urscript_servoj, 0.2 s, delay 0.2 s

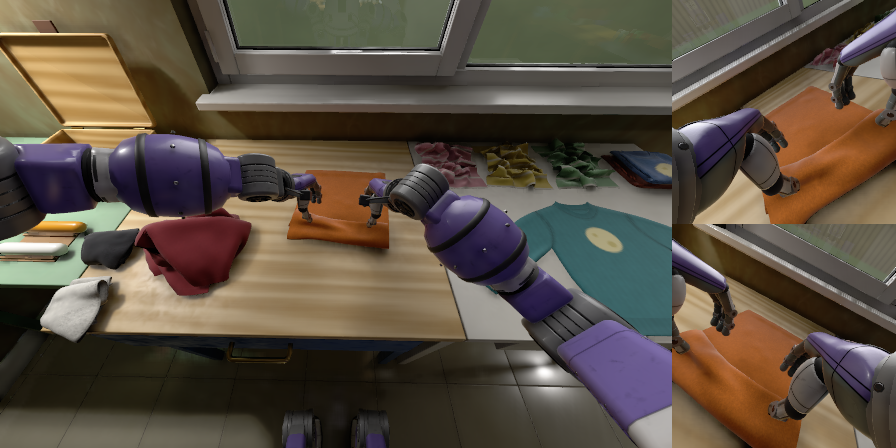R joints 59 30 -43 110 21 -77 52, 538 -85 852, 5 17 -98, 100 0 5, 50, tips 15 15 125, 21 79 126, 4 79 126, -12 80 121. L joints 110 39 -109 102 42 -42 77, 554 60 850, -1 -18 -98, -97 25 -4, 49, tips 15 -15 125, 21 -79 126, 4 -80 126, -13 -80 121. Torso joints 420. Base. Head 0 53. Camera 165 0 1293, 61 0 -79, 0 -100 0
servoj([1.0233, 0.5315, -0.7436, 1.9250, 0.3738, -1.3455, 0.9011]) # right
rq_move(123) # right
set_thumb([0.015, 0.015, 0.125]) # right
set_index([0.021, 0.079, 0.126]) # right
set_middle([0.004, 0.079, 0.126]) # right
set_ring([-0.012, 0.080, 0.121]) # right
servoj([1.9262, 0.6817, -1.8961, 1.7852, 0.7381, -0.7354, 1.3409]) # left
rq_move(124) # left
set_thumb([0.015, -0.015, 0.125]) # left
set_index([0.021, -0.079, 0.126]) # left
set_middle([0.004, -0.080, 0.126]) # left
set_ring([-0.013, -0.080, 0.121]) # left
set_torso([0.420])
set_base([0.000, 0.000, 0.0000])
set_head([0.0004, 0.9189])

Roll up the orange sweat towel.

servoj([0.8403, 0.5782, -0.7729, 2.1208, 0.0504, -1.2589, 1.0375]) # right
servoj([1.7562, 0.7973, -1.8162, 1.9938, 0.2385, -0.8365, 1.6210]) # left
rq_move(123) # left
set_ring([-0.013, -0.079, 0.121]) # left
